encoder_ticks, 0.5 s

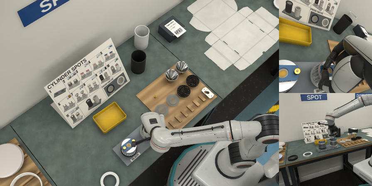R joints -43 -3 115 -63 80 76, 488 217 87, 2 1 -100, 77 -64 0, 0, tips 24 52 154, 26 79 156, 9 64 89, -15 61 79, -31 59 72. Torso joints 325. Base. Camera 214 678 1566, 26 -36 -89, -76 -65 4
1564,2014,3353,1333,2953,2910,0,24,52,154,26,79,156,9,64,89,-15,61,79,-31,59,72,325,0,0,2048

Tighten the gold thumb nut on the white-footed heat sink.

1575,2214,3115,1271,3388,3094,1,27,61,150,27,72,152,9,63,89,-15,61,80,-30,59,73,325,0,0,2048
